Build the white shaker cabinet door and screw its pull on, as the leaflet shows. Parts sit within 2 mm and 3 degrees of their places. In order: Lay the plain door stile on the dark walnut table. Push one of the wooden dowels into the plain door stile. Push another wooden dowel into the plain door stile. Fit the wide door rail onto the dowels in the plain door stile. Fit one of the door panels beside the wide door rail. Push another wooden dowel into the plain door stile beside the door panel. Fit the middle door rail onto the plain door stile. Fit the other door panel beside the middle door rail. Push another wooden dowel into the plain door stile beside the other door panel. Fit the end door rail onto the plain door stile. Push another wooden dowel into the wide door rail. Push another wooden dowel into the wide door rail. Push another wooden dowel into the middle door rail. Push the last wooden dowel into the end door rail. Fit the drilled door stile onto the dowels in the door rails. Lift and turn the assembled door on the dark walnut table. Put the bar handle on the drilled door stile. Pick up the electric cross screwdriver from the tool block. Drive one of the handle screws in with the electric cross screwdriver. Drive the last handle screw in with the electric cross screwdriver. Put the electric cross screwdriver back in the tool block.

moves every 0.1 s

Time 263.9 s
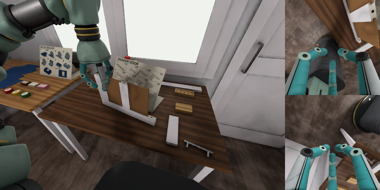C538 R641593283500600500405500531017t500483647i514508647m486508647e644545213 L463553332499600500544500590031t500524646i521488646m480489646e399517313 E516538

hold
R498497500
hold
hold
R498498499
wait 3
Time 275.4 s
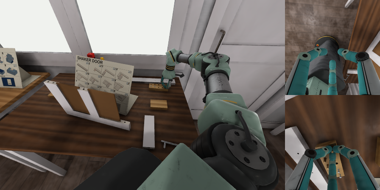C542 R546626414500600500423500436003t500490646i508505647m491505647e574553351 L393551254500600499449500586031t500524646i521488646m480489646e374516191 E460542

R500477498501500500500
R500468498
R500457498
R500450498e498478500
R500453498e497477499
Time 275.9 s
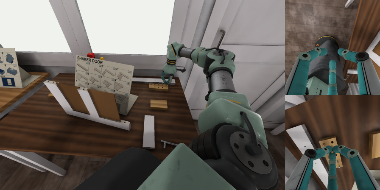C542 R546614414500600501423500436003t500490646i508505647m491505647e576548350 L393551254500600499449500586031t500524646i521488646m480489646e374516191 E460542

R500463498e496482500
R500477498
hold
hold
hold
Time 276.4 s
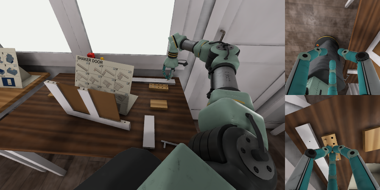C542 R546605414500600500423500436003t500490646i508505647m491505647e576543349 L393551254500600499449500586031t500524646i521488646m480489646e374516191 E460542

hold
B498504500
B494514500
B487529501
B481542501
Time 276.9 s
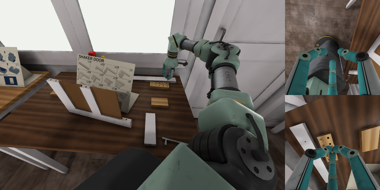C542 R545606412500600500423500436003t500490646i508504647m491505647e576543348 L392551253499600499449501586031t500524646i521488646m480489646e373516190 E460542

B477550501
B477552501
B479547501
B484536500
B491520500
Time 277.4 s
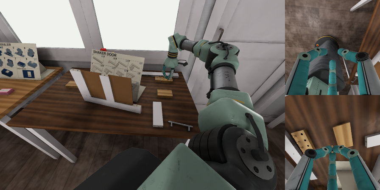C542 R546604415500600501423501436003t500490646i508505647m491505647e577543353 L393552255500600500449500586031t500524646i521488646m480489646e375516194 E460542

hold
hold
hold
hold
hold
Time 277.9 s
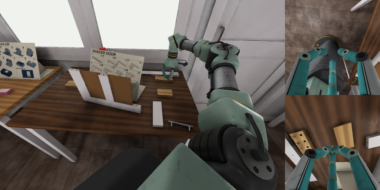C542 R546606413500600500423500436003t500490646i508505647m491505647e575543348 L393551254499600499449501586031t500524646i521488646m480489646e373516190 E460542

hold
hold
hold
hold
R500498499
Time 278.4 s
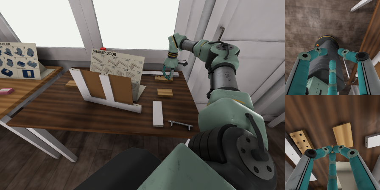C542 R546605414500600500423500436003t500490646i508505647m491505647e576543349 L393551254500600499449500586031t500524646i521488646m480489646e374516191 E460542

hold
hold
R493495489501495501500
R485492478501488503500
R472486462502479505500
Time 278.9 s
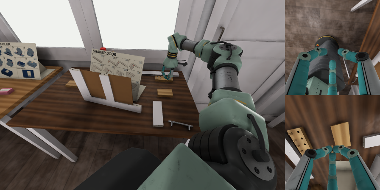C542 R543604410498600501427500431003t500490646i508505647m491505647e578543348 L393551254500600499449500586031t500524646i521488646m480489646e374516191 E460542

R463481448503472507500
R456477439505467508500
R452475434506464509500
R451475432507463509500
R450475432507462509500
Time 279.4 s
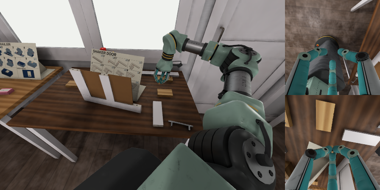C542 R526596388486599505465500407003t500490646i508505647m491505647e589544342 L393551254500600499449500586031t500524646i521488646m480489646e374516191 E460542

R450476432508462508500
R449479432509463508500e500494499
R447491435510464508500e494493503
R446508441510467507500
R451533457507475505500
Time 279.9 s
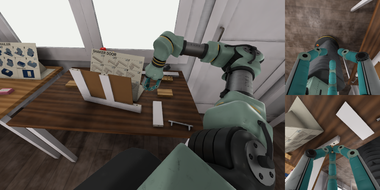C542 R507591365475596509508511401003t500490646i508504647m491505647e590543342 L393551254500600499449500586031t500524646i521488646m480489646e374516191 E460542

R458552474504483504500
R469556488
R479549496501496502500
R488532499
hold
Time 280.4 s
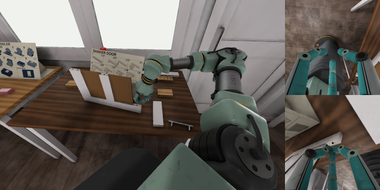C542 R495609359471595508522515404003t500490646i508504647m491505647e582546347 L393551254500600499449500586031t500524646i521488646m480489646e374516191 E460542

hold
hold
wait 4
R501499499
Ri492494495m508495495
hold
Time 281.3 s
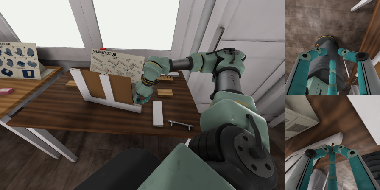C542 R494611359470595509522516404003t500490646i508504647m491505646e582547347 L393551254500600499449500586031t500524646i521488646m480489646e374516191 E460542

R501499500
hold
hold
hold
R500501499
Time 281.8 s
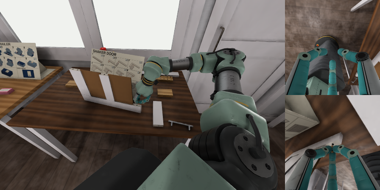C542 R494611359470595509522516404003t500490647i508504647m492505646e582547347 L393551254500600499449500586031t500524646i521488646m480489646e374516191 E460542

R500503499
R499504499
R499505499
R500504499
R500504498
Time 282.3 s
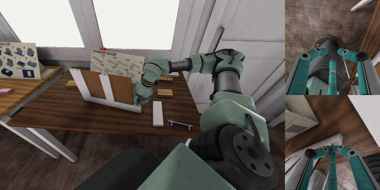C542 R494613359470595509522516404003t500490647i508504647m492505646e581547347 L393551254500600499449500586031t500524646i521488646m480489646e374516191 E460542

R500503498
R500503498
R500502499
R500502499i492496495m507495496
R499501500
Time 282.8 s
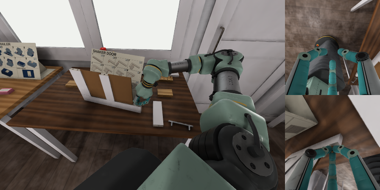C542 R494615359470595509522516404003t500490647i508504647m492504646e581548347 L393551254500600499449500586031t500524646i521488646m480489646e374516191 E460542

R498501500
R497500500
R497500500
R497499500
R497499500
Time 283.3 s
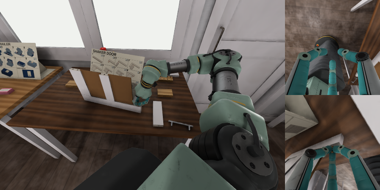C542 R493615360470595509522516404003t500490646i508504646m491504646e580548348 L393551254500600499449500586031t500524646i521488646m480489646e374516191 E460542

R497499500
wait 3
Ri494496497
Ri495497498m507496496
hold
hold
Rt500503498i497498498m504498498
Rt500499500i499500500m500499500
Rt500498500i501501500m499501500
Rt500498500i503501500m498501500
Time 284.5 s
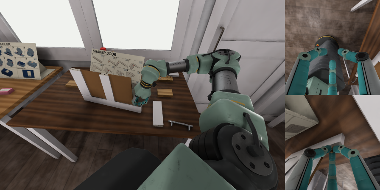C542 R492615360470595509522516404007t500488647i509505646m490505647e579548349 L393551254500600499449500586031t500524646i521488646m480489646e374516191 E460542

Rt500497500i503502500m497502500
hold
Ri502501500
Ri502501500
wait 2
R501497499
R501493499
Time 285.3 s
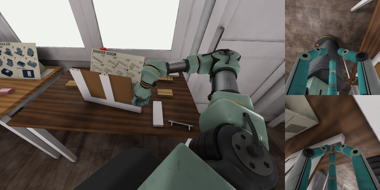C542 R492615360470595509522516404013t500485647i513507646m487507647e579548348 L393551254500600499449500586031t500524646i521488646m480489646e374516191 E460542

R501490499
R500488499
R500489499
hold
R500495499
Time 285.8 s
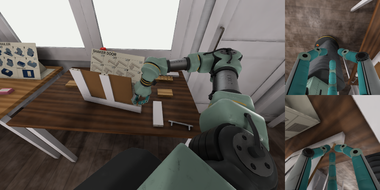C542 R492612360470595509522516404013t500485647i513507646m487507647e580547348 L393551254500600499449500586031t500524646i521488646m480489646e374516191 E460542

hold
hold
hold
Rt500505500i497499501m505498500
Rt500506500i496498501m506497500
Rt500506499i496498500m506497499
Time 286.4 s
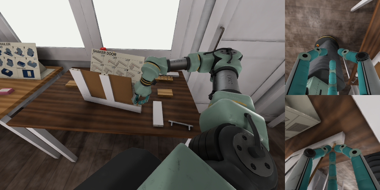C542 R492612360470595509522516404008t500489647i511506647m490506647e580547348 L393551254500600499449500586031t500524646i521488646m480489646e374516191 E460542

Rt500506499i495497499m506497499
Rt500505500i495497500
Rt500504500i495497500m504498500
Rt500502499i497499499m503498498
Rt500505497i494496496m508495496
Rt500506497i494496496
hold
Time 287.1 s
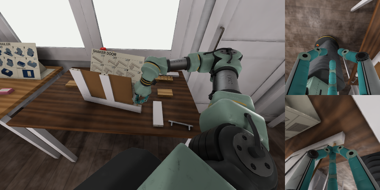C542 R492612360470595509522516404000t500493647i507504647m494504648e580547348 L393551254500600499449500586031t500524646i521488646m480489646e374516191 E460542

hold
R500500499
R500502499
R500504499t500505498
R500506499i494497497m507496496e495500502
R499508500t500507497i492496496m509494495e496498502
R499511500m509494495e495499502
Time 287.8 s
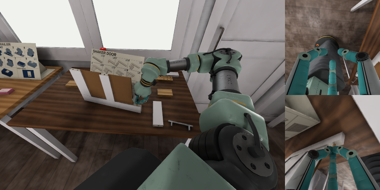C542 R492613360470595509522516404000t500494647i506503646m495504647e579547349 L393551254500600500449500586031t500524646i521488646m480489646e374516191 E460542

R499513500e494504503
R499515500t500506497e494506503
R499516500
R499518500
R499517500
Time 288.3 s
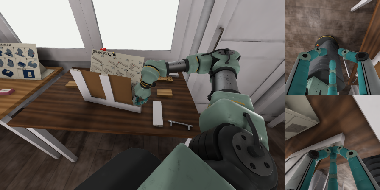C542 R492615361469595509522517404000t500496646i506503647m496505647e578548350 L393551255500600500449500586031t500524646i521488646m480489646e373516192 E460542

R499517500499500499500
hold
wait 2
R500510500
R501505499
R502495499
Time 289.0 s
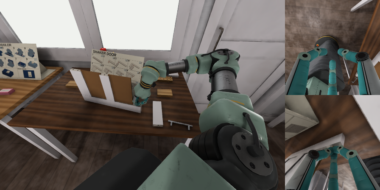C542 R492616361470595509522516404000t500497645i506504647m497507648e578548350 L392551255500600500449500586031t500524646i521488646m480489646e373516192 E460542

R504486498500500500500
R505478497
R505474496501500501500
R504479496t500506497i491495494m509490493
R502487497t500507497i489494494
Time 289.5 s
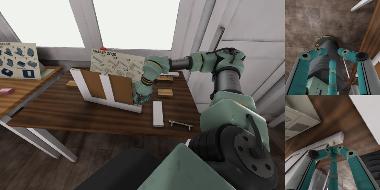C542 R494610359470595509522516404000t500495646i507504648m496506648e581546347 L393551254500600499449500586031t500524646i521488646m480489646e374516191 E460542

Rt500508496i488493493m511490492
Rt500509495i486493492m512489491
hold
Rt500507496i488494493m510490492
Rt500503499i494497497m505494496
Rt500503498
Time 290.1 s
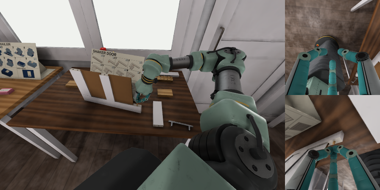C542 R494608359470595509522516404000t500495647i508504648m495506648e582546347 L393551254500600499449500586031t500524646i521488646m480489646e374516191 E460542

R503494500500501500500t500498500i498500498m501496498
R508487502499502498500t500484502i513509501m485506501
R520478506497506495500t500462501i528518500m469516500
R535472512494510490500t500461500i531519500m465519499
R549477517492515486500t500474498i525514498m474514498
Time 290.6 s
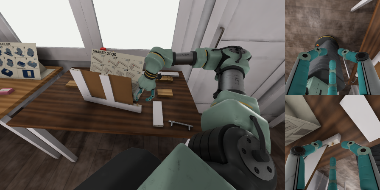C542 R501602362476597508516512402065t500457648i534520648m467520648e584544346 L393551254500600499449500586031t500524646i521488646m480489646e374516191 E460542

R559490521491518483500t500488498e512494492
R559511521492518483500t500496499i506503499
R551533518493516485500
R538544513495512488500
R526543508497508492500
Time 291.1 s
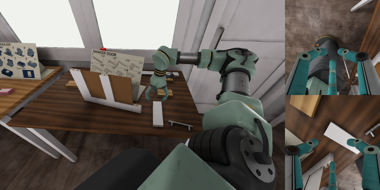C542 R521610369496600501496501400082t500451647i543525647m458525647e588546343 L393551254500600499449500586031t500524646i521488646m480489646e373516191 E460542

R516531505499505495500
R508517502
R504507500
hold
hold
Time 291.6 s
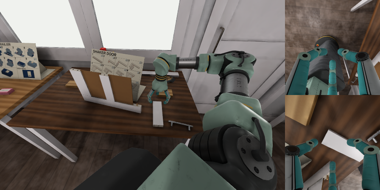C542 R524617370499600500493500400082t500451647i543525647m458525647e589548343 L393551254500600499449500586031t500524646i521488646m480489646e374516191 E460542

hold
R500507499
R501516498500499499500
R502529498
R502536498
R502535498
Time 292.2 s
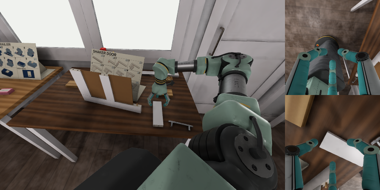C542 R524624370500600500494500400082t500451647i543525647m458525647e588550344 L393551254500600499449500586031t500524646i521488646m480489646e374516191 E460542

R501528498
R501516499
R500507499
hold
hold
